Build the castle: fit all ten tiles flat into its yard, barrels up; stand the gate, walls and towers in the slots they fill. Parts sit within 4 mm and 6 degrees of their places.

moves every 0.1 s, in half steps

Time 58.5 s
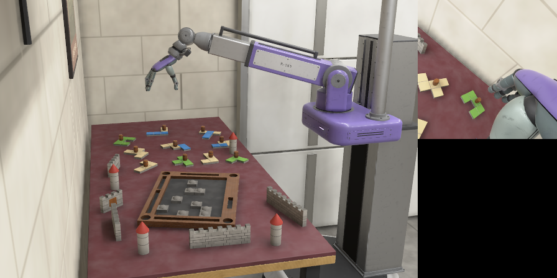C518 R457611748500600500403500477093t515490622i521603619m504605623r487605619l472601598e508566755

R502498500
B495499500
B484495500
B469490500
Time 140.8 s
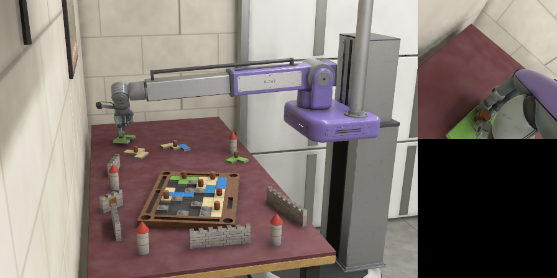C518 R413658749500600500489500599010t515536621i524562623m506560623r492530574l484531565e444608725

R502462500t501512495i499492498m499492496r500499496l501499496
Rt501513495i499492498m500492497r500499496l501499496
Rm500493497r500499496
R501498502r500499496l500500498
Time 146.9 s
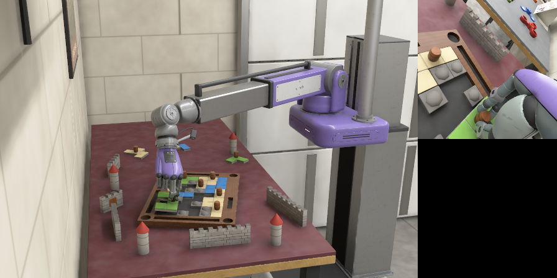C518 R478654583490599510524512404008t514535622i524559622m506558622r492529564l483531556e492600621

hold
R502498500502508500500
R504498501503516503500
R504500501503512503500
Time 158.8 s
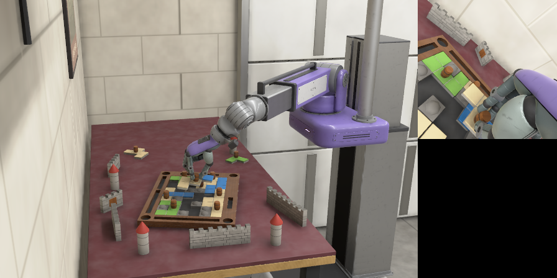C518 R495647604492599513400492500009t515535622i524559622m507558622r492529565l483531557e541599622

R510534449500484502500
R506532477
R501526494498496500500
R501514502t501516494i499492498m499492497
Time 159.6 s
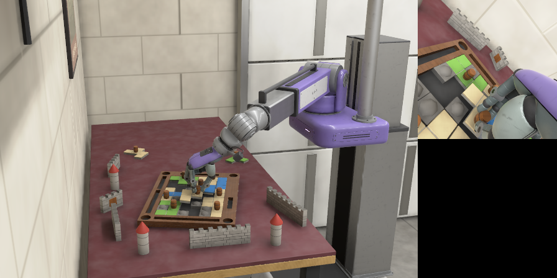C518 R496654597490599512401491492009t515535622i524559622m506559622r492529565l483531557e542605618

hold
R502502500502502500500
R502506500
R502508500
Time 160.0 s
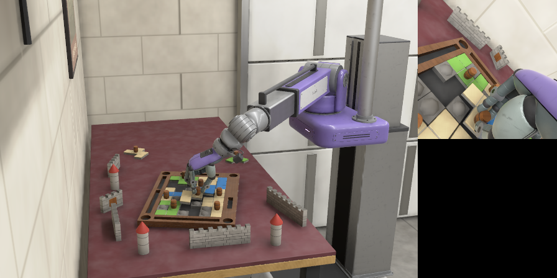C518 R496656597490599513401491493009t515535622i524559622m506559622r492529565l483531557e542606618

R500506502500500502500
R502502499
R505500497
R505500497499500498500
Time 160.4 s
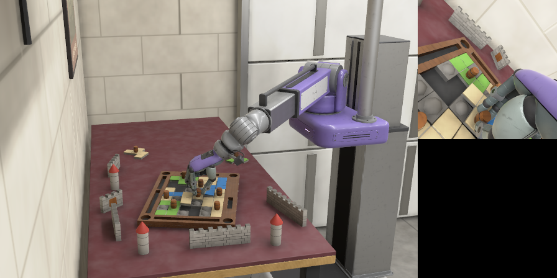C518 R497656596489599513401490493009t515535622i524559622m506559622r492529565l483531557e543607617

R504500499497500497500
R500500502493500494500
R499502504490500491500
R497506505488500491500m500494498
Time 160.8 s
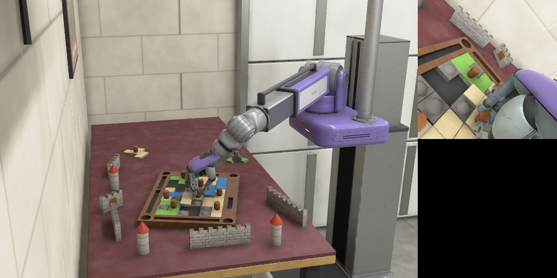C518 R497657596494600508400494493009t515535622i524559622m506559622r492529565l483531557e542607619

R497508505488500491500
R499508506490500491500t502514495i498492498m500493498
R499506506493500494500t502516494i498491498m500492497
R499504504497500497500t503518493i498490497m499490496
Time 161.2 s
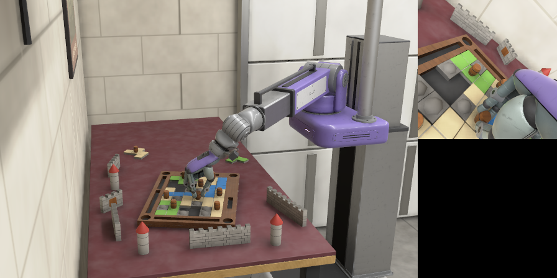C518 R496659597499600502400499494009t515535622i524559622m506559623r492529565l483531557e539607622

R500502502t503519492i498490497
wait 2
Rt502514495i499492498m500493497l501500500
Rt501505498i500497499m500498499r500500499l501500500
Rt500499500i500501500m500501500r500500501l500500501
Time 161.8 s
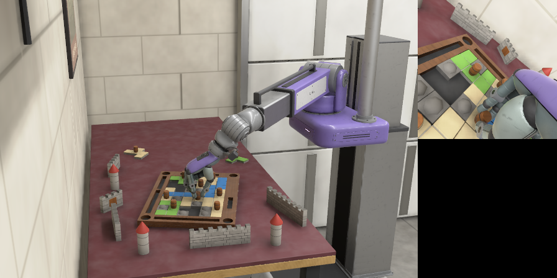C518 R496659597499600501400499494009t514535622i524559622m505559623r492529565l483531556e539607622

Rr499500500l500500501
R501498502t500499500i500501500m500501500r499500500
Ri500501500m500501500r500500499
Rt500497500i500505501m500503500
R500498502t501494500i500508500m500508500r500500503l500500503
Ri500508500m501509500l500500504
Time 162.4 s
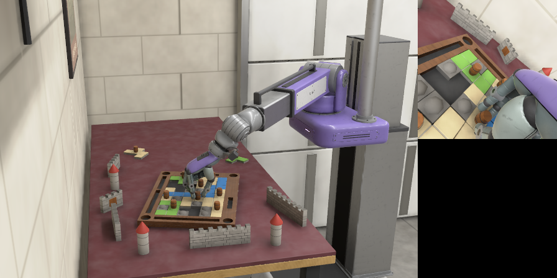C518 R496659597499600501400499494016t514532622i524563623m505562623r492529565l483531557e539607623

Ri500503500m501505500r499502509l500500509
Rt500498500l500500505
Rr500501506l500500506
Rr500501503l500500504
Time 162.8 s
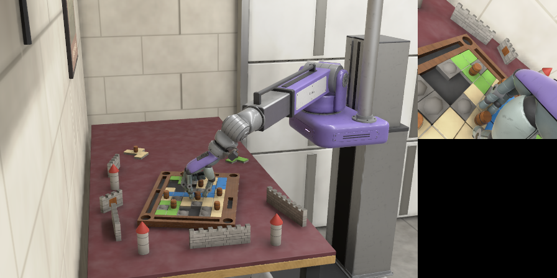C518 R496659597499600502400499494026t515528622i524568623m506569623r491530574l483531564e539607623

R501496502t500499500i500501500r500501503l499502506
R501484502t500498500m500501500l500501503
R499470504l500501502
R492458515498494500500i500501500l500501502
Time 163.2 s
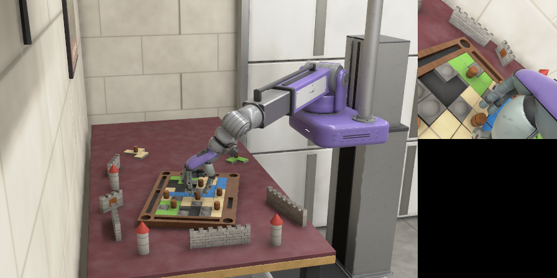C518 R496656597499600501400499493029t515526622i524569623m506569623r491532578l482532569e539605623

R484454531498488500500
R469458561500478500500
R455468586500470500500
R448476599500468500500
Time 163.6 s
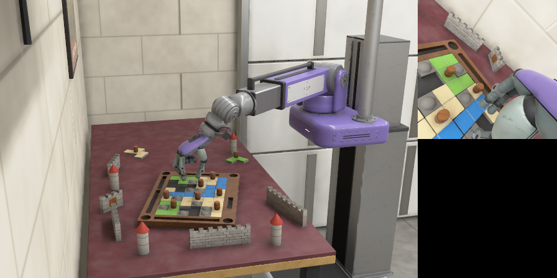C518 R489648610499600501403499477029t515525622i524570623m506570623r491532578l482533570e534598636

R445482602500470500500
R445486600500472500500
R445488602500474500500
R447490603500474500500
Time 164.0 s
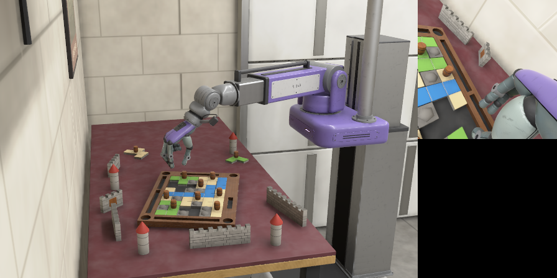C518 R478646631499600501409500458029t515525622i524570623m506570623r491532578l482533570e523596658

R446492604500474500500
R445492604500476500500
R445494602500476500500
R447496601500476500500
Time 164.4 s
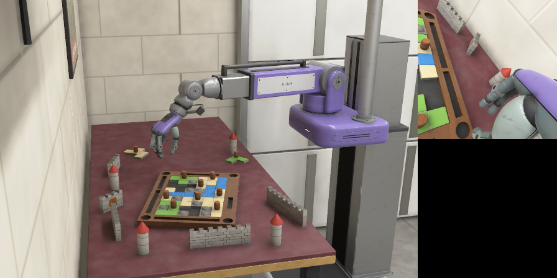C518 R468645649500600500417500445029t515525622i524570623m506570623r491532578l482533570e512595679

R446496604500476500500
R445496604500476500500
R445498604500476500500
R447500603500476500500
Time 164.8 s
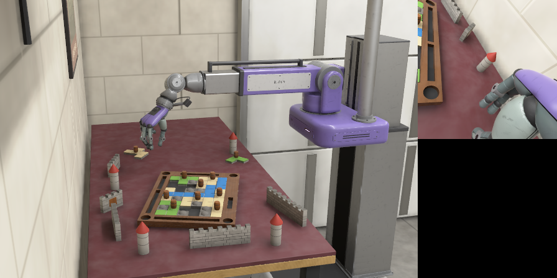C518 R455644672500600500429500429029t515525622i524570623m506570623r491532578l482533570e499595698

R447502603500474500500
R445502602500474500500
R445504600502474500500
R447506601502472500500
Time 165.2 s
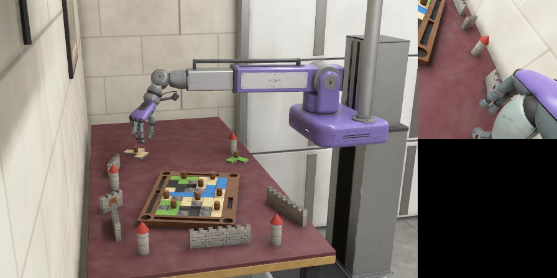C518 R444645692500600500443500418029t515525622i524570623m506570623r491532578l482533570e484596717

R448508599500470500500
R452512591500470500500
R459514579500472500500
R472518557500480500500
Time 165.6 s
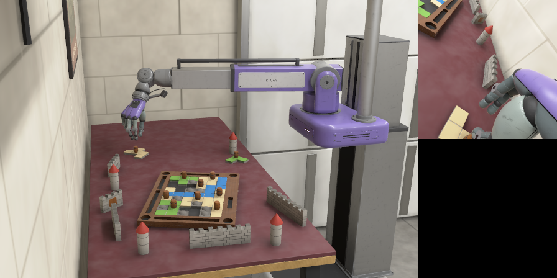C518 R435648710499600500461499408029t515525622i524570623m506570623r491532578l482533570e469598735

R483520537500488500500
R492512517502494500500
R499502506
hold
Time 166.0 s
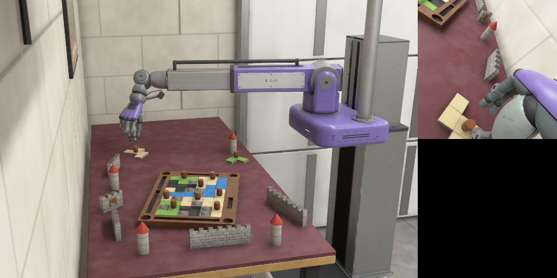C518 R433651713499600500465500406029t515525622i524570623m506570623r491532578l482533570e465600739

R502498500500500500500
hold
R502510500
R502530500
R500544502
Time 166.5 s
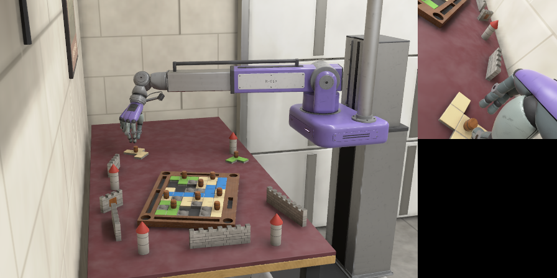C518 R433654713500600500465500406029t515525622i524570623m506570623r491532578l482533570e465603739

R500544502
R502534500t500503500i500494500m500496500
R502522500t500505500i500493500m500495500
R502512500i500492499m500495500
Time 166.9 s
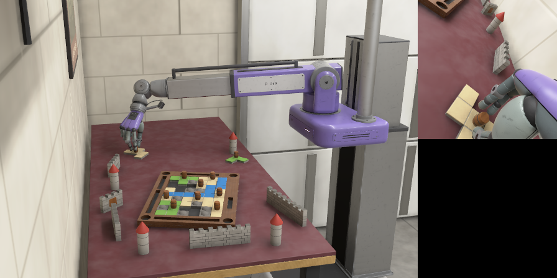C518 R433661713500600500465500406026t515526622i524567623m506568623r491532578l482533570e464609739

R502506500500500500500t500504500i500493499m500495500
Rt500504500m500495500
Rt500504500m500495500
Rt500504500i500497499m500495500
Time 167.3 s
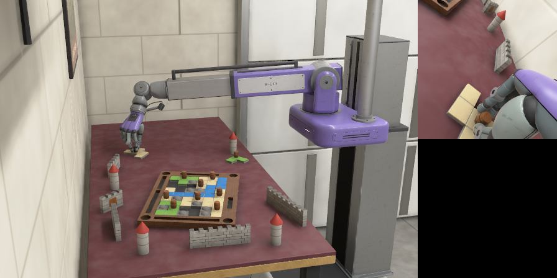C518 R433662713500600500465500406014t515531622i524559622m506561623r491532578l482533570e464610739

Rt500499500i500495499m500495500
Rt500502499i500499500m500499499
Rt501510496i499497499m500496497r500499498l501500499
R501498502t502520493i498495499m500493496r500499496l501499496
